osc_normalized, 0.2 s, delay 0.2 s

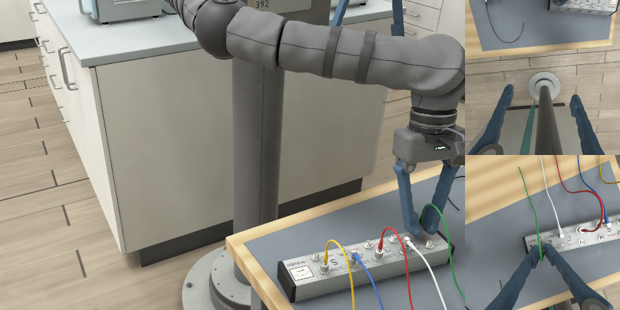R 702 -84 57, 18 -5 -98, -22 -98 1, 10. L 416 2 262, 0 0 -100, -24 -97 0, 124. Camera 1103 -607 546, -77 37 -52, 43 90 -1

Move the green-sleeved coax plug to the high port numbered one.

[-0.004, 0.004, -0.001, 0.000, 0.002, -0.300, 0.99, 0.000, 0.001, 0.000, 0.000, 0.000, 0.001, -1.00]
